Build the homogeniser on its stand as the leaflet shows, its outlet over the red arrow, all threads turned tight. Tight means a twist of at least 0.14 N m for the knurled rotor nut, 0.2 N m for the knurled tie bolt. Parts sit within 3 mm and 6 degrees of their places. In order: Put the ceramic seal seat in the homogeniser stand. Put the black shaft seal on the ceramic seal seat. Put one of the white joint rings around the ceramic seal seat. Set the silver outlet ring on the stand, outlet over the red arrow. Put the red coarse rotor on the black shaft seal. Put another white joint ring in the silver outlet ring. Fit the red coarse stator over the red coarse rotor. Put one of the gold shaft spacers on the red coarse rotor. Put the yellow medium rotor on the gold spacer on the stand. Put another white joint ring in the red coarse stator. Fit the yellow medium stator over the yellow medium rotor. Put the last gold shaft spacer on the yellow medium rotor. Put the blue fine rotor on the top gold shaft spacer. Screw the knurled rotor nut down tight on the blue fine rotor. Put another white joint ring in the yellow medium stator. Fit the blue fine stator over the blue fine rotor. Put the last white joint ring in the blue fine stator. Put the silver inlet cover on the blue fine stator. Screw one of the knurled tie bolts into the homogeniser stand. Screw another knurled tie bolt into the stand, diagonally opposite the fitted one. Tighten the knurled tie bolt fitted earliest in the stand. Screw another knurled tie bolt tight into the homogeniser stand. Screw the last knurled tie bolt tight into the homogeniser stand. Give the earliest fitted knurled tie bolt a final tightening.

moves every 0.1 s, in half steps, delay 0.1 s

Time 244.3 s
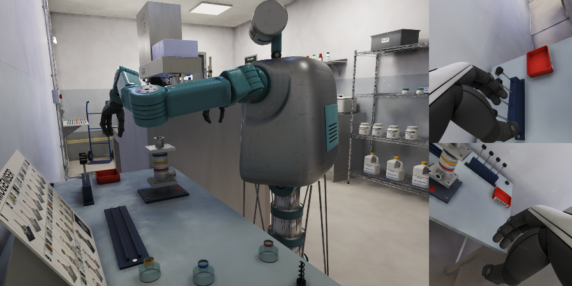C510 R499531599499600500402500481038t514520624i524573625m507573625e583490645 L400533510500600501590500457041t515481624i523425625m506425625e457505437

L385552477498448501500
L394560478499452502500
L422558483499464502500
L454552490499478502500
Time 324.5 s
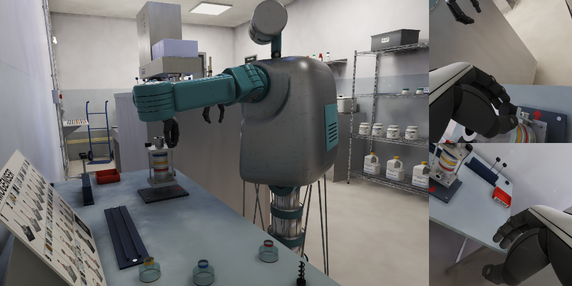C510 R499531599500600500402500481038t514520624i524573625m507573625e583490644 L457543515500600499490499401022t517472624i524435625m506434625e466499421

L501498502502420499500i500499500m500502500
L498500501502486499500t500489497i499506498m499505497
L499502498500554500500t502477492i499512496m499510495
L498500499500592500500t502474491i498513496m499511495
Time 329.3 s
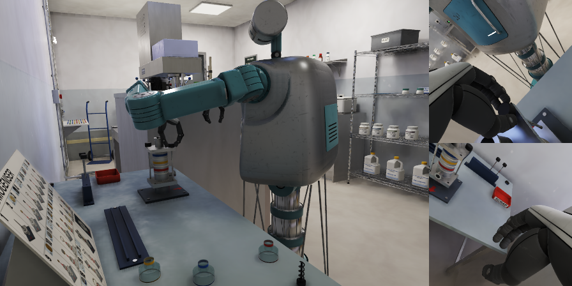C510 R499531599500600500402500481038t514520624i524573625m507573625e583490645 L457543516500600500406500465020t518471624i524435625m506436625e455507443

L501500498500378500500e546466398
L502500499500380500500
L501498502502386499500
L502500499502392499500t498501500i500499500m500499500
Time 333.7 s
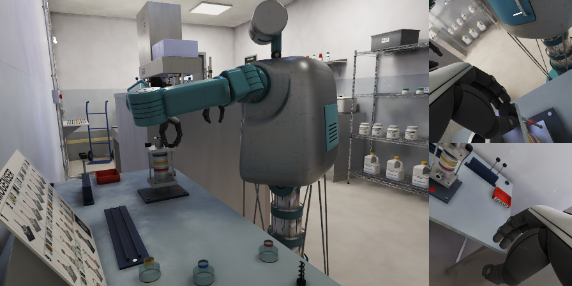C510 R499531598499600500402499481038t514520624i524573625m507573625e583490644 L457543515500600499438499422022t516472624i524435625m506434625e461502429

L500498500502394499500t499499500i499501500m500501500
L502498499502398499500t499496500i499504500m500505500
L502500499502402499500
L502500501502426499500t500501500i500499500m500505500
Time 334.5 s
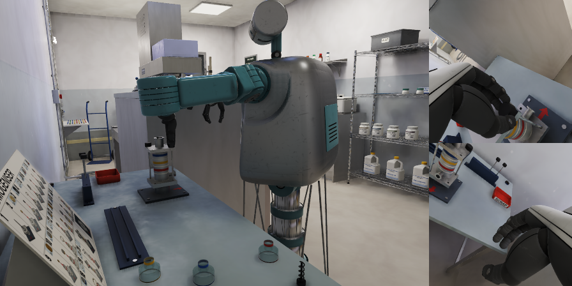C510 R499531599500600500402500481038t514520624i524573625m507573625e583490645 L458543515500600499502499400017t516469624i524436625m506437625e466499421

L501500502500606500500t502473489i498515495m499514494e462522555
L501500502500614500500m500513494
L501498502500622500500t501482494i498509497m500509497
L501498502500626500500t500496499i499501500m500502500
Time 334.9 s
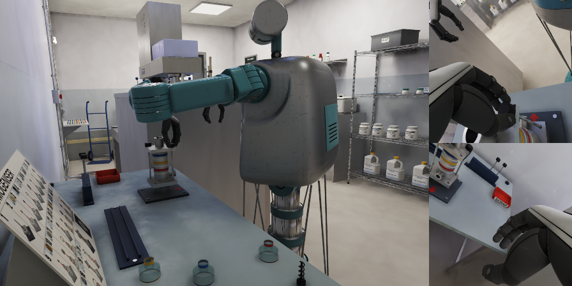C510 R499531599500600500402500481038t514520624i524573625m507573625e583490644 L457543515500600500431500427016t516468624i525437625m506437625e457504436

L501498502500596500500t500501500i499498500m500499500
L501500502498506501500t499501500i500498500m500498500
L502500499498422501500t498501500i500498500m500498500e524482433
L501500498498382501500i500499500m500498500
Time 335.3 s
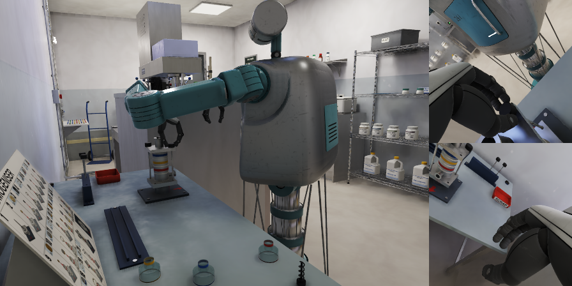C510 R499531599500600500402500481038t514520624i524573625m507573625e583490644 L457543516500600500407501464020t518471624i524435625m505436625e454507444

L501500498500378500500t500499499
L500500500501384502500
L500500500501392502500t499500500i500501500m501501500
L502500499502398499500t499502500i500505500m501504500
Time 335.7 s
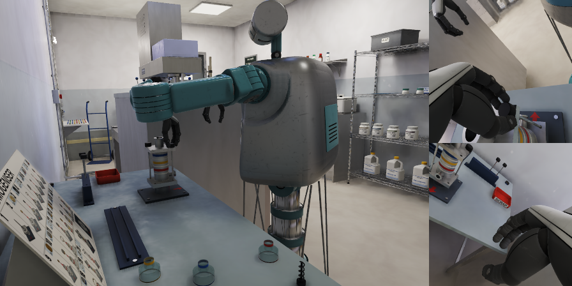C510 R499531599499600500402499481038t514520624i524573625m507573625e583490645 L457543515499600499474499404022t516471624i524434625m505435625e465499423

L502500499502402499500
L501498502502426501500t500499500i500501500m500501500
L500500500501496502500t501487497i499505498m500505497
L499502498500560500500t502476492i498510496m499511495
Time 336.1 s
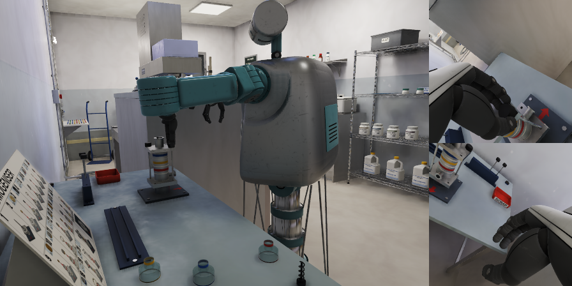C510 R499531599499600500402499482038t514520624i524573625m507573625e583490645 L458543516500600500529500404021t515473624i524437626m506436626e467498420

L498500499499592498500t503471489i498513495m499514494
L498500501500600500500t501473490i498514495
L498500501500606500500t500474490i498515495m500514494e462520555
L498500501500616500500m500513494
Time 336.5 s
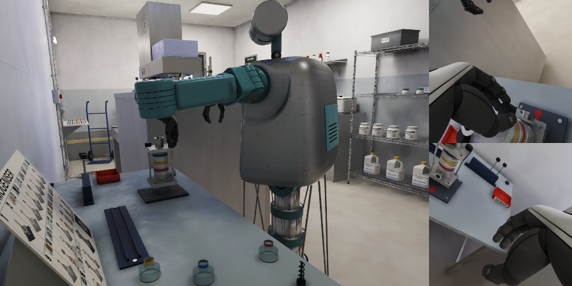C510 R499531599500600500402500481038t514520624i524573625m507573625e583490645 L458543515500600499476499403015t518468623i524437625m505438625e464500424

L499500502500622500500t499483494i498509497m500509496
L501500502500626500500t500496499i499502499m500502499
L501498502500596500500t499501500i500499500m500499500
L501500502498506501500t498502500i500499500m500498500
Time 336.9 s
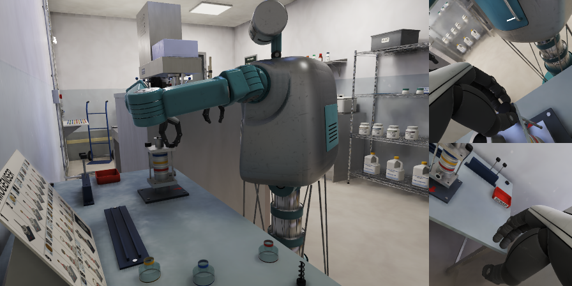C510 R499531599500600500402500481038t514520624i524573625m507573625e583490645 L457543516500600501407500463016t521469624i524437625m505438625e453507445

L502500499499422502500i500499500m500498500e525484435
L501500496499384502500i500499500
L501500498500378500500m500499500
L500500500502384499500
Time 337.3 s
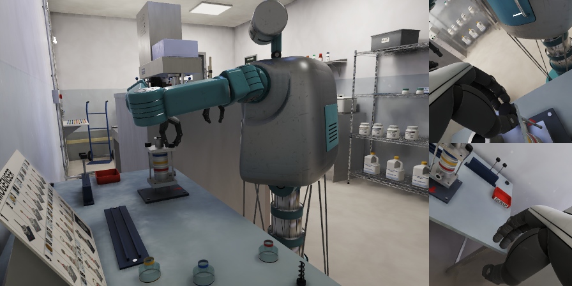C510 R499531598499600500402499481038t514520624i524573625m507573625e583490644 L457543515499600499437499422021t518471624i524435625m505435625e460502430

L500500500502392501500t497500500i500501500m501500500
L502500499502398501500t497501500i500504500m501504500
L502498501502402499500i500499500
L501498502502426499500t499499500i499500500m501500500
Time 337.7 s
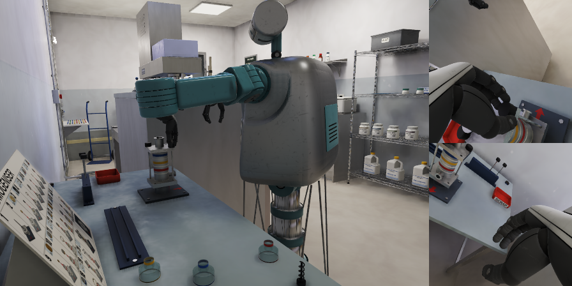C510 R499531599499600500402499481038t514520624i524573625m507573625e583490645 L458543515499600499501499400021t516471624i524435625m506435625e466498421

L498500501500496500500t501487497i499505499m500505498
L499500498500560500500t502475492i498512496m499510495
L498500499500592500500t503471489i498514495m499513494
L498500501500602500500t501474489m500513494e471512537
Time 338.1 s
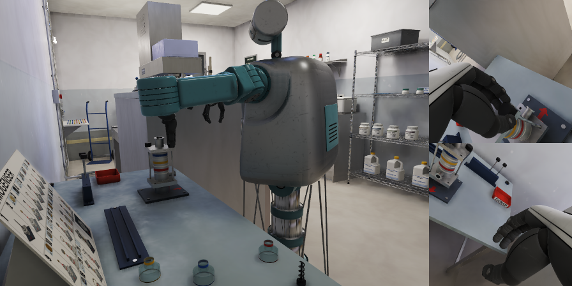C510 R499531599500600500402500481038t514520624i524573625m507573625e583490645 L458543515500600499503499400016t517468624i524437625m506437625e466499421

L499500502500606500500t498481493i498512496m500511496
L501500502500614500500t497479492i498513496
L501500502500622500500t497485495i499509497m500507497
L501500502500626500500t499496499i500502499m501501499
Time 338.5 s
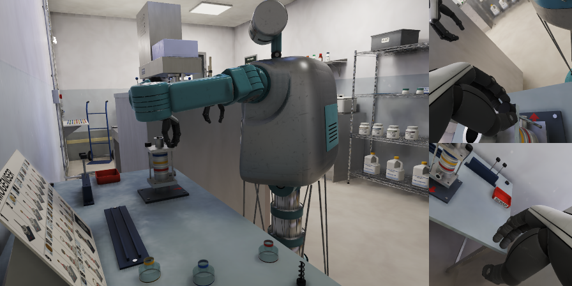C510 R499531599500600500402500481038t514520624i524573625m507573625e583490645 L457543515500600500432500427016t520468624i523437625m505438625e457504436

L501498502500598500500t499500500i501500500m501499500
L500500500498508501500t498501500i500498500m500498500e496496507
L500500500498424501500t497501500i500498500m500498500
L501500498498384501500t497501499i499498500m500497500
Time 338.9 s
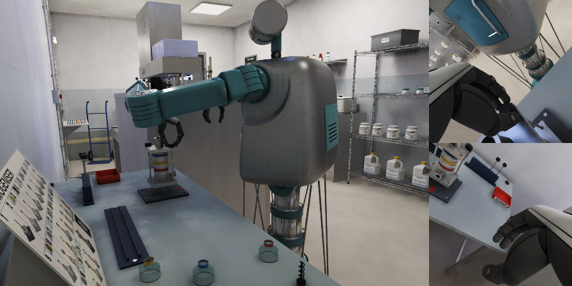C510 R499531599500600500402500481038t514520624i524573625m507573625e583490645 L457543516500600500411500455020t521470624i524435625m506436625e456505439

L501500498500380500500t495494499i499502500m501502500
L500500500501384502500t498483495i499508498m500508498
L500500500502394501500t500473490i499514496m500513495
L502498499502434499500t503471488i498514495m499514494
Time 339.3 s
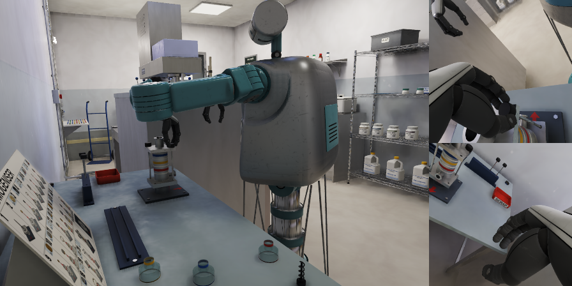C510 R499531599499600500402499481038t514520624i524573625m507573625e583490645 L457543515500600499464499407018t516469624i523435625m506436625e463500426

L501498498502482499500t505474490i498512496m499512495
L499500498500526500500t508479493i498509497m499510496
L497500497500556500500t509476491i498510497m500512495
L497500497500572500500t508474489i497513496m500513494
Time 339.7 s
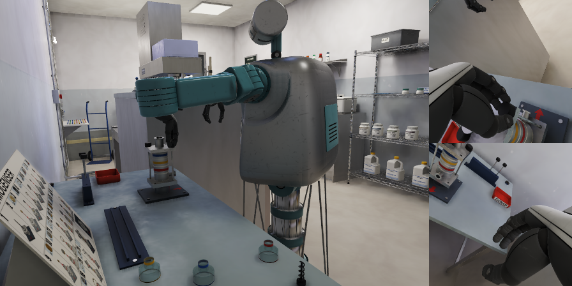C510 R499531599500600500402500482038t514520624i524573625m507573625e583490645 L457543515500600500479500402016t514467623i524436625m505436625e464500423

L499500498500580500500t506473489i497515495m500514494e467518551
L501500498500582500500t503474489i497517494
L503500497498580499500t500475489i498518494m500512494
L505500495498554499500m500511495
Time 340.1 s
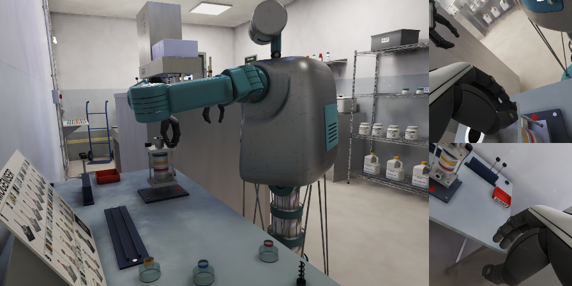C510 R499531599500600500402500482038t514520624i524573625m507573625e583490645 L456543516500600501430501428014t524465623i523433626m505439624e458504435

L504498493498524501500t494476489
L504498493
hold
Lt492477490i498519493
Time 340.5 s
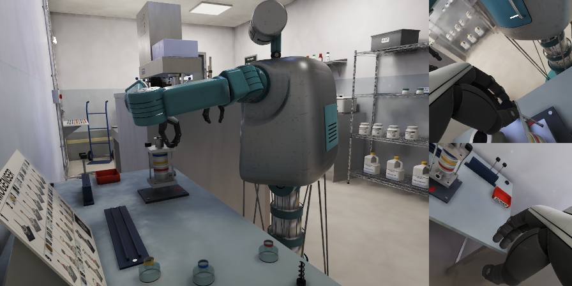C510 R499531599500600500402500481038t514520624i524573625m507573625e583490645 L456543516500600501419500441013t525465623i523434625m504440624e457505437

Lt495487496i499511497m501505498
Lt500499500i500501500m500501500
Lt500501500i500499500m500499500
Lt500501500i500498500m500498500
Lt500502500i500498500m500498500
Li500498500
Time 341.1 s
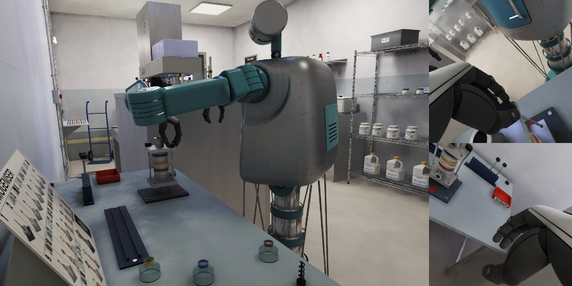C510 R499531599500600500402500481038t514520624i524573625m507573625e583490644 L457543515500600501419500441018t525467623i523431626m504437625e457504437

Lm500499499
Li500501500
L501502498498478501500t500502500m500500499
L502502501498432501500
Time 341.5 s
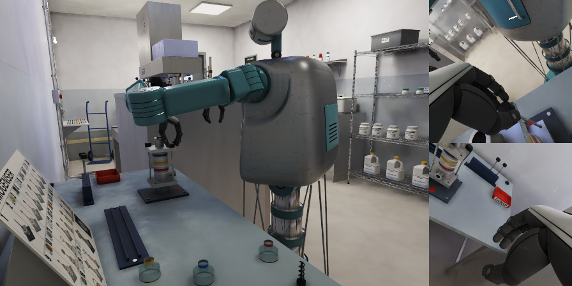C510 R499531599500600500402500481038t514520624i524573625m507573625e583490644 L457543515500600500422500437021t525468623i523431626m504434624e457504436

L503500503500396500500t490499501i501506500m503498501
L503500503502386499500t490499501i501506500
L502498501502400499500t492498501i500507500
L502498499502444499500t498495498i499504498m500502499
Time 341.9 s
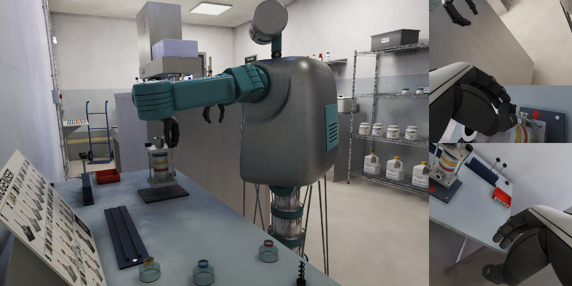C510 R499531599499600500402499481038t514520624i524573625m507573625e583490644 L458543515500600499484499401021t516470625i524436626m506433625e465499423

L499498498502492499500t503482494i498508497m500508497
L497500497502532499500t505472488i498513495m499513495
L497498497502560499500t505472488i498515495m499513495e480506526
L498498499500576500500t504473488i497517494m499513495
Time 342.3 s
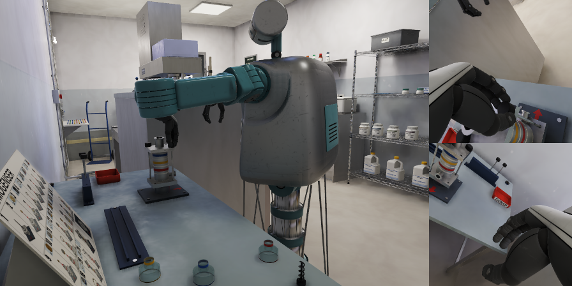C510 R499531599500600500402500482038t514520624i524573625m507573625e583490645 L457543515500600500477500403016t518466623i524436626m506435624e465499422

L498498501500582500500t502477491i497516495m500511496
L499498498500582500500t499480492i498516495m501509497
L501498498500576500500t496477491i498518494
L499498498498548501500t495476489i497518493m501511495
